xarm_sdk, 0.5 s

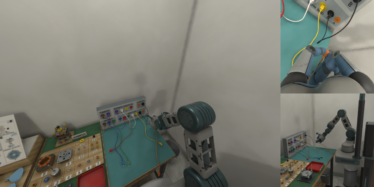R 530 -225 99, 69 -16 -71, -23 -97 0, 7, tips 0 -16 158, -23 0 94, 0 9 157, 17 0 122. Base. Camera 22 126 762, 79 -35 -51, -41 -91 0
arm.set_servo_cartesian([530.4, -225.0, 98.6, -180.0, -45.0, -13.3])
arm.set_gripper_position(35)
arm.move_thumb(0.0, -16.3, 158.0)
arm.move_index(-22.8, 0.0, 93.8)
arm.move_middle(0.0, 9.3, 157.3)
arm.move_ring(17.2, 0.0, 122.1)
base.move(0.0, 0.0, 0.0)

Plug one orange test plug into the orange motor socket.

arm.set_servo_cartesian([545.4, -249.9, 100.7, -179.9, -45.0, -16.5])
arm.set_gripper_position(0)
arm.move_thumb(0.0, -7.9, 154.0)
arm.move_index(-23.7, 0.0, 98.5)
arm.move_middle(0.0, -4.3, 149.5)
arm.move_ring(24.2, 0.0, 108.2)
